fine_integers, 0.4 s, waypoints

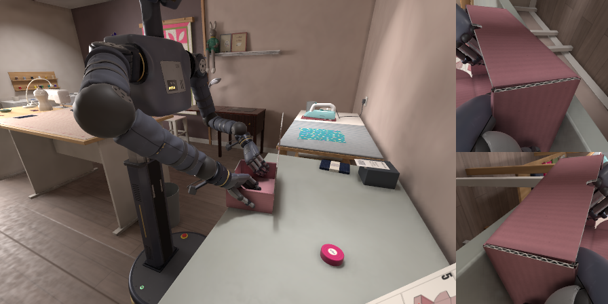R 476 -126 888, 72 -4 -69, -6 99 -13, 4, tips 14 42 122, 21 61 124, 4 61 124, -13 60 121, -28 61 109. L 450 126 892, 69 18 -70, -14 98 11, 4, tips 12 -48 124, 20 -67 124, 4 -66 124, -13 -68 121, -27 -70 109. Base. Camera 637 -701 1316, -37 85 -37, 92 39 -1
47598,-12589,88800,-1358,23338,-1197,383,1366,4195,12244,2064,6069,12437,377,6085,12384,-1259,5985,12095,-2796,6129,10939,45000,12597,89164,-1171,23572,2055,368,1246,-4763,12354,2044,-6663,12398,391,-6599,12360,-1251,-6798,12137,-2696,-6975,10899,0,0,0

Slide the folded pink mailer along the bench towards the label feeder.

47678,-12482,88297,-1470,23312,-1082,44,2141,7640,10138,2002,4250,11700,445,5360,12046,-1228,5621,11968,-2788,6171,10941,45156,12445,87465,-794,23427,2068,25,2113,-8584,9986,2080,-5443,12002,458,-5962,12124,-1250,-6630,12065,-2790,-6948,10898,0,0,-6
